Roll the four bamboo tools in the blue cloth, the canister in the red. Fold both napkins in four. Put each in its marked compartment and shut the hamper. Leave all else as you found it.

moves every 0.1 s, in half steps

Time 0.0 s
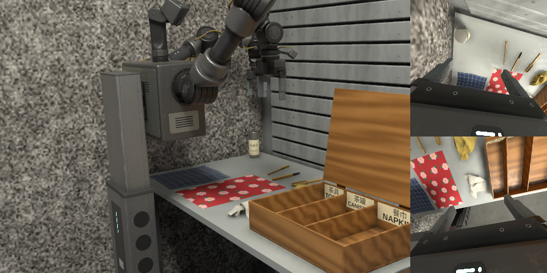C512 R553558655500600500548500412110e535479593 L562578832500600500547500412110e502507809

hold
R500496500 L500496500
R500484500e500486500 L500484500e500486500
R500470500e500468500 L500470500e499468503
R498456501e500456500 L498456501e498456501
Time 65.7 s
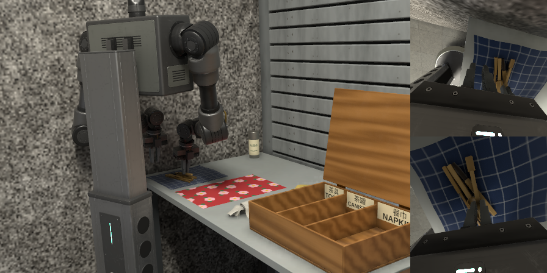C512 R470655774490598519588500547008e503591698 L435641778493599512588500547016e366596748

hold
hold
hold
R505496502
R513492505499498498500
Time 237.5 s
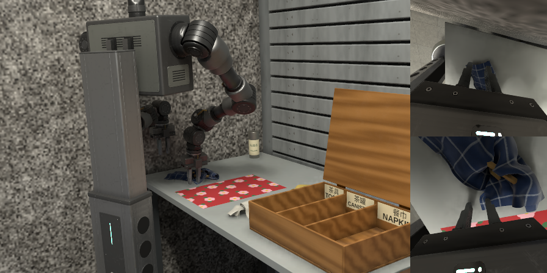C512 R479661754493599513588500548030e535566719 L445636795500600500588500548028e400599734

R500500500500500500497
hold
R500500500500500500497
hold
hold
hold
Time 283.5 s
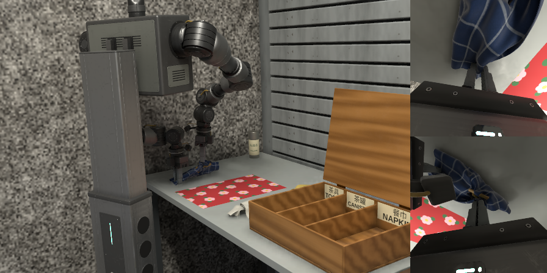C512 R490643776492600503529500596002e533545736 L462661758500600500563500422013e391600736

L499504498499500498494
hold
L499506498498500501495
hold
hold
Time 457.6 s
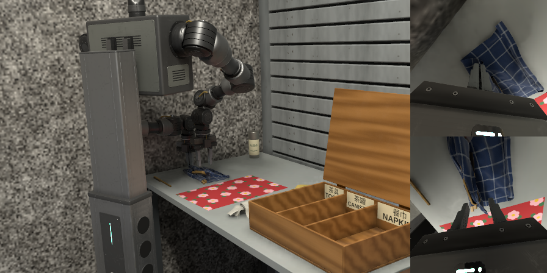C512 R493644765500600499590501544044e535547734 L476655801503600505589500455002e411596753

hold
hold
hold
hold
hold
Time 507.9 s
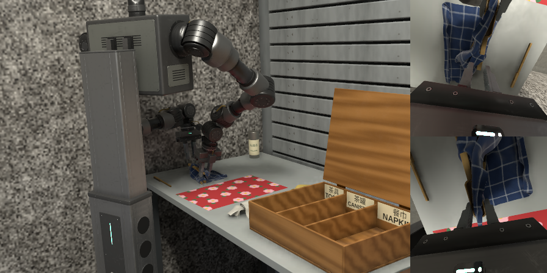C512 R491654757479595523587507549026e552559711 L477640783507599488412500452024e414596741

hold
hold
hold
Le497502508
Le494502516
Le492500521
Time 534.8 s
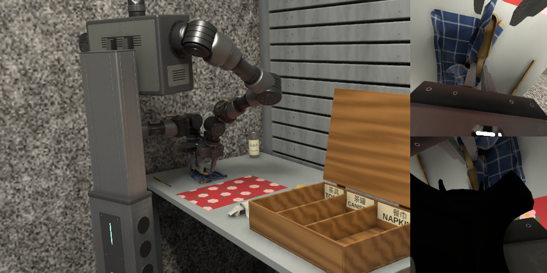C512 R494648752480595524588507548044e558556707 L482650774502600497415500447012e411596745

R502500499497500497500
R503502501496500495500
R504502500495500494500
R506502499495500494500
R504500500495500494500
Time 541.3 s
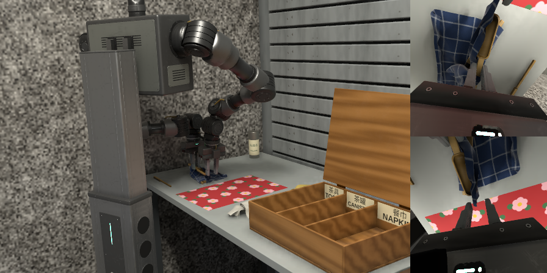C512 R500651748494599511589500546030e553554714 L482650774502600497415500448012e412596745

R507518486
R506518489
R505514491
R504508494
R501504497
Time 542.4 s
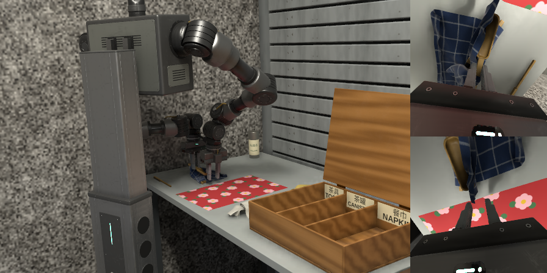C512 R501654745494599511589500546030e554557711 L482650774501600497415500448012e412596745

R487492510
R488494512
R491496515
R491498515
hold
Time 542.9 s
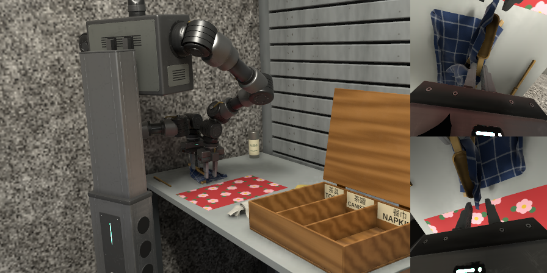C512 R498653749494599511589500546030e552556714 L482650774502600497415500448012e412596745

R497500503
hold
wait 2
R500500500500500500470
hold
hold
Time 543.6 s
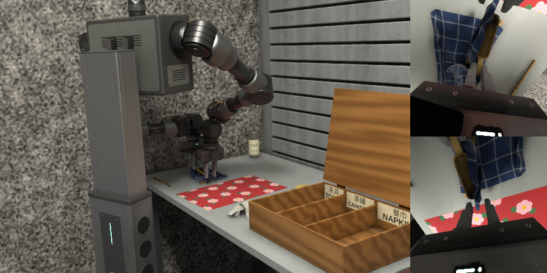C512 R498654749494599511589500546020e551556715 L482650774502600497415500448012e412596745

hold
hold
hold
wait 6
R500498500
R503498501
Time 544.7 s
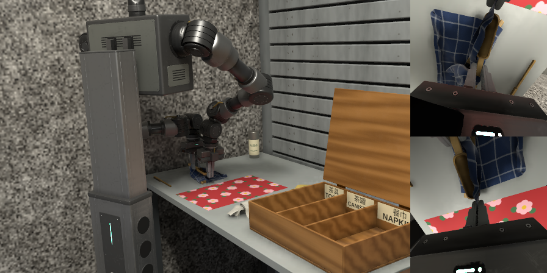C512 R498654749494599511589500546002e551556715 L482650774502600497415500448012e412596745

R506496504
R507494506
R508494508
R508494508
R510494507
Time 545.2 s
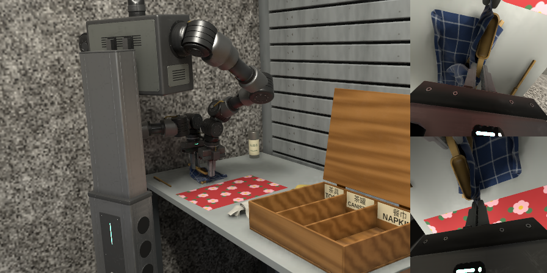C512 R499652750494599511588501547002e552555715 L482650774502600497415500447012e412596745

R510494509
R497502497 L500500500
hold
hold
hold
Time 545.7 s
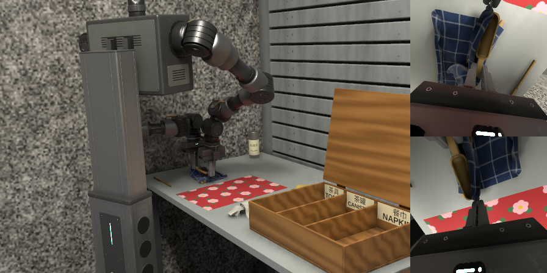C512 R499652750494599511588500547002e552556715 L482650774502600497415500448012e412596745

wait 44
R501498502
R503498501
R505498502
R508498503
R508496503
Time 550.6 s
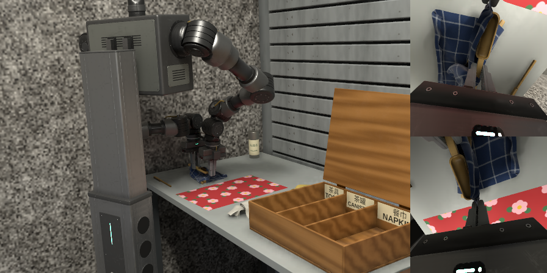C512 R500652750494599511588501547002e552555714 L482650774502600497415500447012e412596745

R509496505
R511496504
R511496506
R500500500500500500500 L500500500500500500500
R496502495
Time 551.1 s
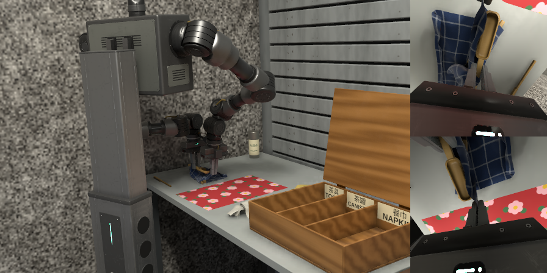C512 R502651751494599511588501547002e553554714 L482650774502600497415500448012e412596745

R493502494500500500500
R499500498
hold
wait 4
R502500499
R504500500
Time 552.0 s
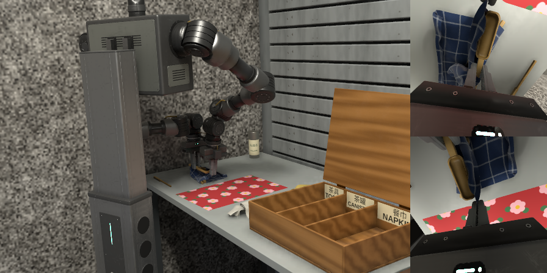C512 R501652750494599511588501547002e553555714 L483650774502600497415500448012e412596745

R505498502
R507498506
R508498508
R508498508
R508498508
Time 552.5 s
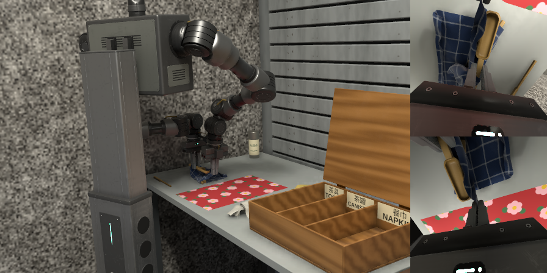C512 R503651752494599511588501547002e554554714 L483650774502600497415500448012e412596745

R508500508
R508500508
R508500508
R508500508
R508500508
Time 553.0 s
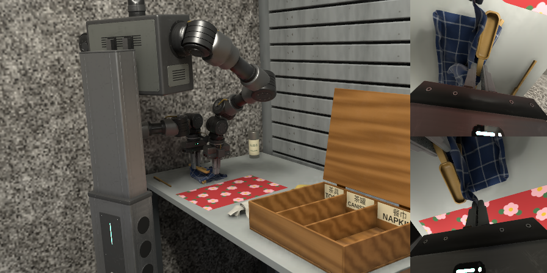C512 R505651754493599511588501547002e554553714 L483650774502600497415500448012e412596745

R506500508
R507500510
R507500510
R507500510
R506500508
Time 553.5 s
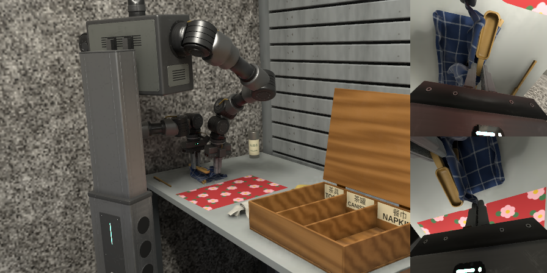C512 R506651756493599511588501547002e554553715 L483650774502600497415501447012e412596745

R506500508
R507502506
R507502506
R499500498 L500500500
hold
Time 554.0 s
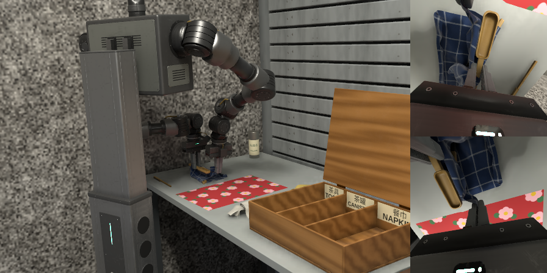C512 R507652757493599511588501547002e554553715 L483650774503600498415501447012e412596745

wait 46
R502500499
hold
R504500500
R505502502
R506502504
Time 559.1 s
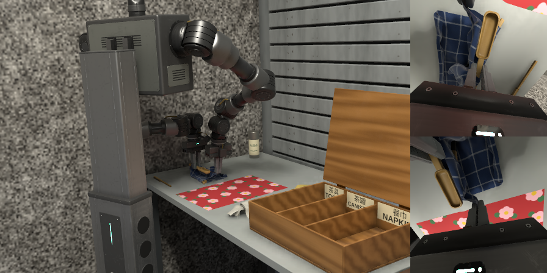C512 R507652757493599511588501547002e554553715 L483650775502600498415501447012e412596745

R505504506
R505504506
R507504506
R507502506
R507502506
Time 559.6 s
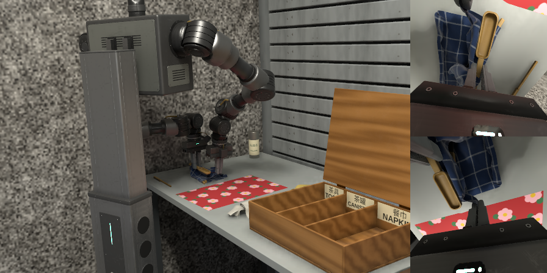C512 R507652758493599511588501547002e553553715 L483650775503600498415501447012e412596745

R500500500500500500500 L500500500500500500500
R501498497
R504498498501502497500
R503500501
hold
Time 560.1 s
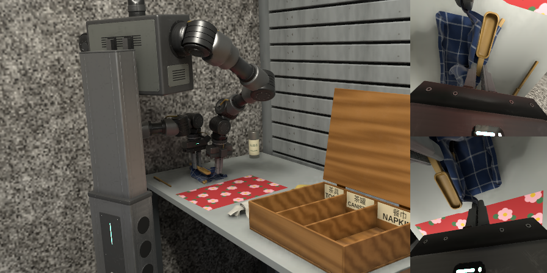C512 R507652758493599511588501547002e553553715 L484650775503600498415502447012e413596745

hold
hold
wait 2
R504498498
R502496499
R500494500
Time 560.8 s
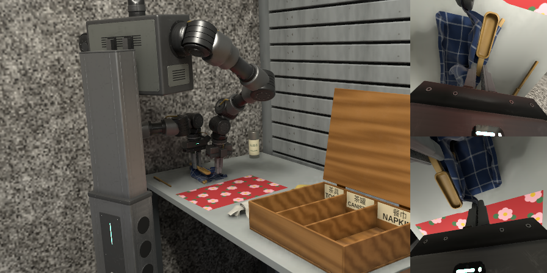C512 R507652758493599511588501547002e553553715 L484650775503600498415502447012e413596745

R499494498
R497492499
R497492497
R497492497
R497492497
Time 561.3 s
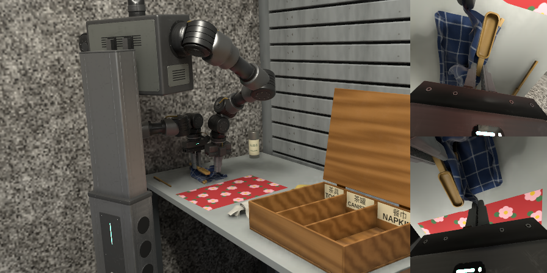C512 R507650757494599511589501546002e554553715 L483650775503600498415501447012e413596745

R496492500
R494492501
R493492499
R493492499
R495492498
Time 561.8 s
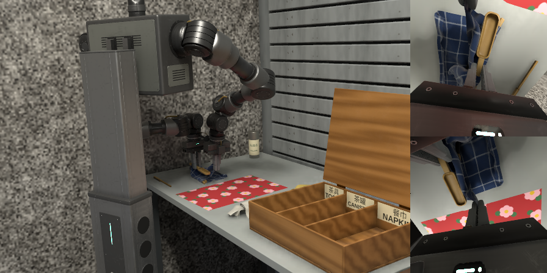C512 R505648757494599511589501546002e554552716 L483650775503600498415501447012e413596745

R495492498
R495492498
R493492499
R493492499
R493494499
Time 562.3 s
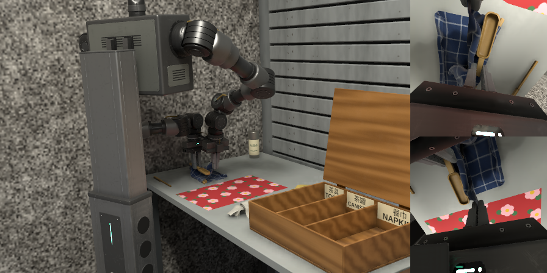C512 R504646757494599511589501546002e554551717 L483650775503600498415501447012e413596745

R496494500
R496492500
R496492500
R496492500
R496492500
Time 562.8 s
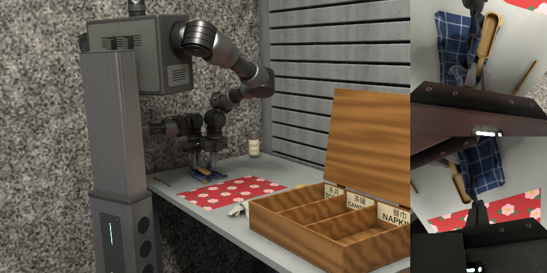C512 R503644757494599511589501546002e553551717 L483650775503600498415501447012e413596745

R496490500
R496490500
R498490501
R498492501
R498492501
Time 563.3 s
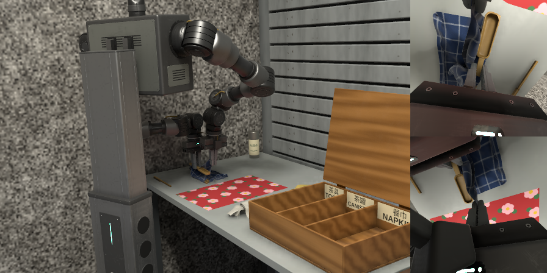C512 R502642757494599511589501546002e554550718 L483650775503600498415501447012e413596745

R498492501
R498492501
R499494498
R499494498
hold
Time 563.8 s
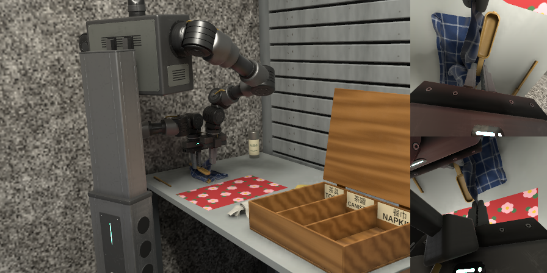C512 R502640757494599511589501546002e554549718 L483650775503600498415501447012e413596745

hold
hold
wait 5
R501502502
R506504504
R508506503
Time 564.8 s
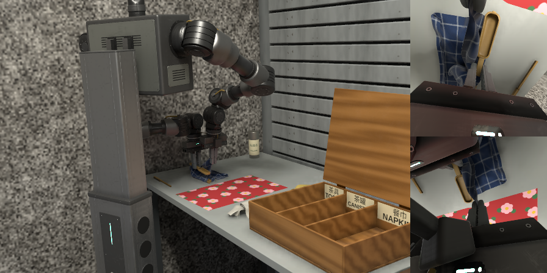C512 R502641757494599511589501546002e554549718 L483650775503600498415501447012e413596745

R509506505
R508506503
R508506503
R508506503
R509506505
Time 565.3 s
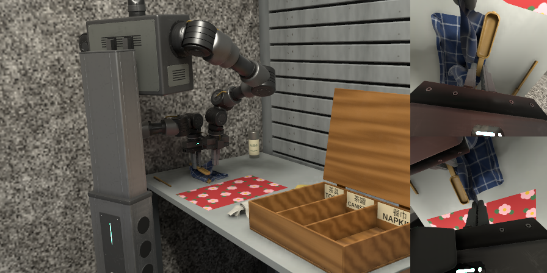C512 R504642758494599511589501546002e554549718 L483650775503600498415501447012e413596745

R507508506
R506508504
R505510502
R505510502
R505510502
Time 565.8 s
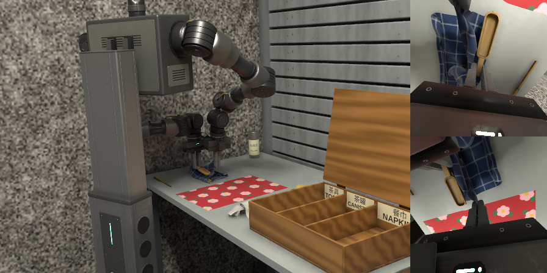C512 R506645759494599511589501546002e554550717 L483650775503600498415501447012e413596745

R505510502
R503510503
R503510501
R500512500
R502512499
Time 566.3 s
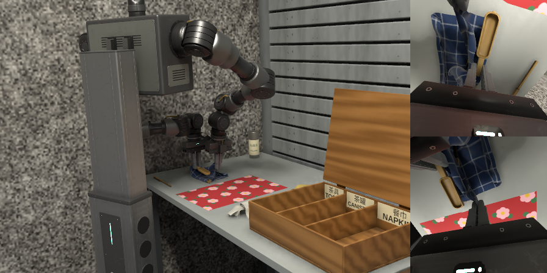C512 R507648760494599511589501546002e554551716 L483650775503600498415501447012e413596745

R501512502e497500503
R503510501
R502510499
R502512499
R500512500
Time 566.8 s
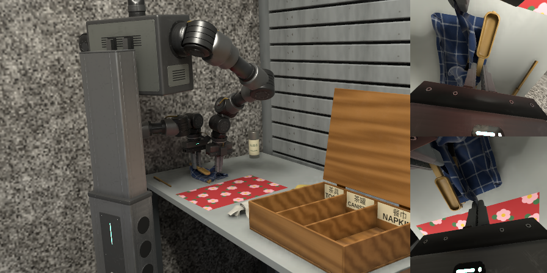C512 R508651760494599511589501546002e553552716 L483650775503600498415501447012e413596745

R501510502
R503510501
R503512501
R502512499
R502512499
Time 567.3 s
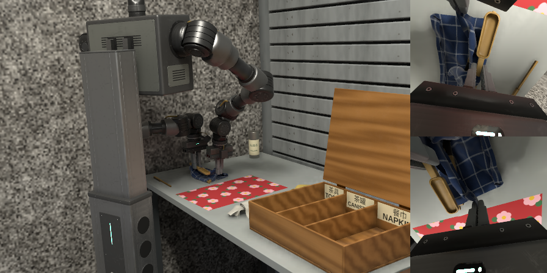C512 R508654760494599511589501546002e552554716 L483650775503600498415501447012e413596745

R502512499
R502512499
R500510500
hold
hold
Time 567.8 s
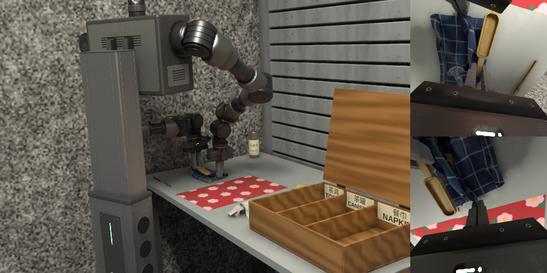C512 R508657760494599511589501546002e551555716 L483650775503600498415501447012e413596745

hold
R504498500502500499522
R506496499
R507494497
R506492495
R508490494
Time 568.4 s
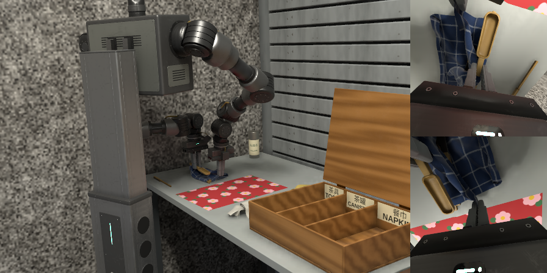C512 R510655759494599512589500546002e553555715 L483650775503600498415501447012e413596745

R508490494
hold
hold
R500498500
hold
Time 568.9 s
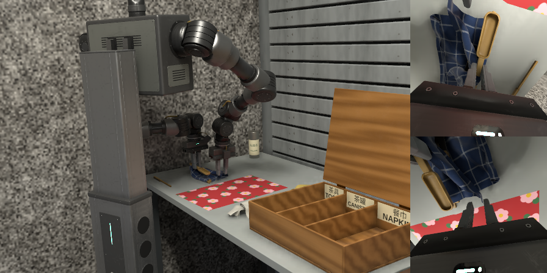C512 R511654759494599512589500546024e554554714 L483650775503600498415501447012e413596745

hold
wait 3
R499490498500500500520
R498480496
R498468495
R492462492503500501500
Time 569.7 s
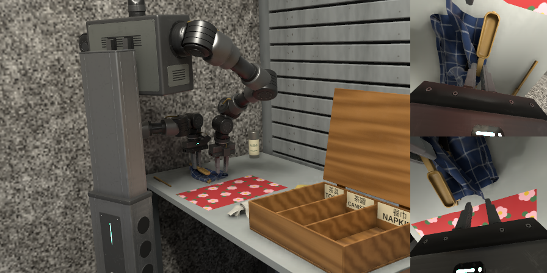C512 R511650758494599512589500546037e556552714 L483650775503600498415501447012e413596745

R480466489506500504500
R466478489509500505500e511496491
R458488488511500506500
R456494489511498506500
R458498490511498506500
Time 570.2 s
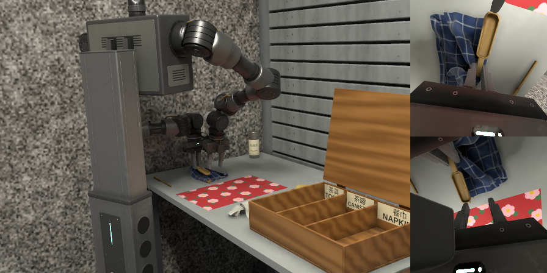C512 R504645756490598519589500547044e558552711 L483650775503600498415501447012e413596745

R464498494511498506500
R473500493509500505500
R482500493506500504500
R490498498
hold
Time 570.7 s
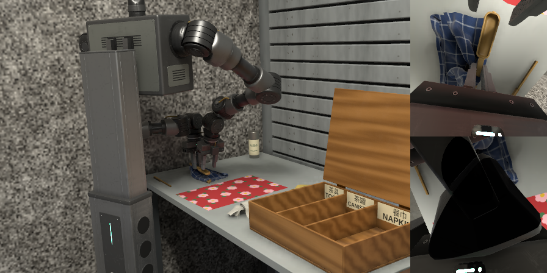C512 R496645754486596526588500547044e558555708 L483650775503600498415501447012e413596745

R498500501
hold
hold
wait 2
R497504503500500500494
R494508507
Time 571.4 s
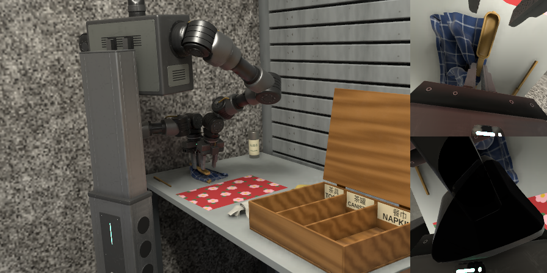C512 R496645754486596526588500547044e558556708 L483650775503600498415501447012e413596745

R491514510500498500500
R490518511
R490520511500498500500
R491522510
R495520509
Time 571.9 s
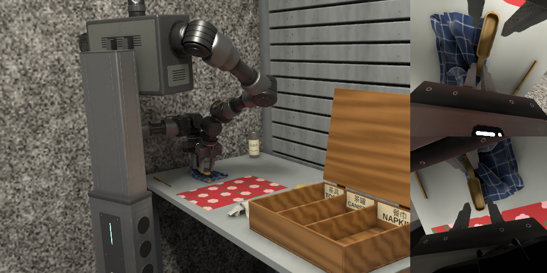C512 R494649757486596526587500549038e554558710 L483650775503600498415501447012e413596745

R496518506
R497514503
R497510503
hold
hold
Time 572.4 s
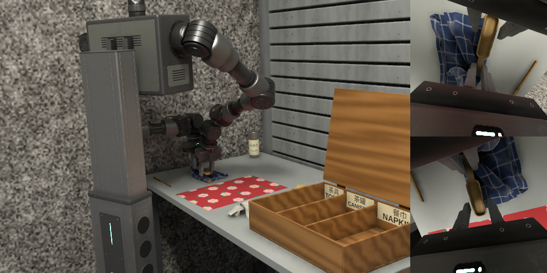C512 R493653758486596526587500549038e552560710 L483650775503600498415501447012e413596745

hold
R500500500500500500497
hold
hold
R499500498500500500497
hold
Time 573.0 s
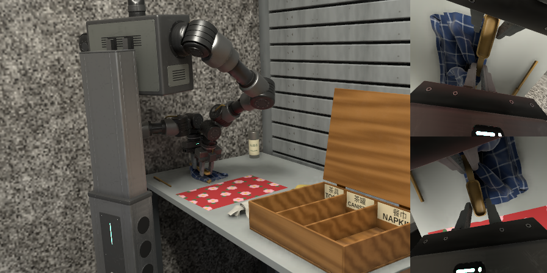C512 R493653758486596526587500549031e552560710 L483650775503600498415501447012e413596745

R500500500500500500497
hold
R500500500500500500497
hold
R500500500500500500497
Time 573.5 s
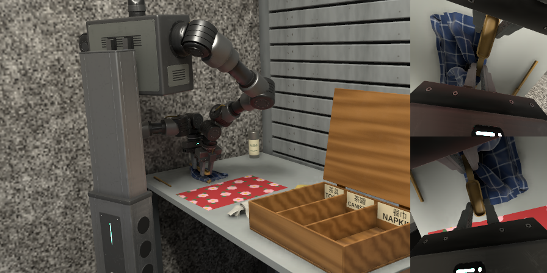C512 R493653758486596526587500549026e552560710 L483650775503600498415501448012e413596745

hold
hold
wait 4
L499500498500498500510
L499500498500498500504
hold
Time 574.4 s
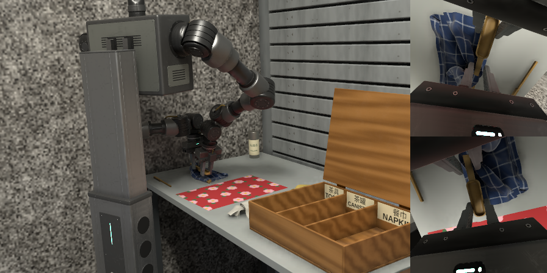C512 R493653758486596526587500549026e552560710 L483650775503600498415501447017e412596745

hold
hold
hold
hold
hold
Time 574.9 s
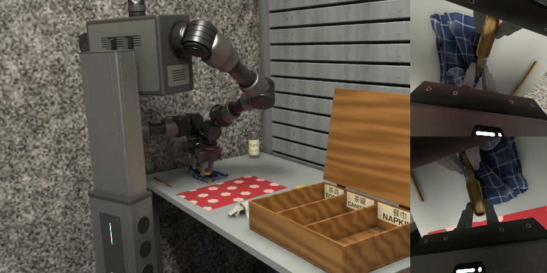C512 R493653758486596526587500549026e552560710 L483650775503600498415501447016e412596745

hold
hold
R500498500500500500490
R500498500500500500490
R500500500500500500490
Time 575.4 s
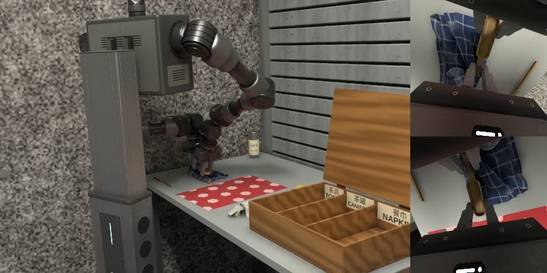C512 R493653758486596526587500549026e552560710 L483650775503600498415501447016e412596745

hold
hold
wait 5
R501500497
R503500492
R504500489e507494497
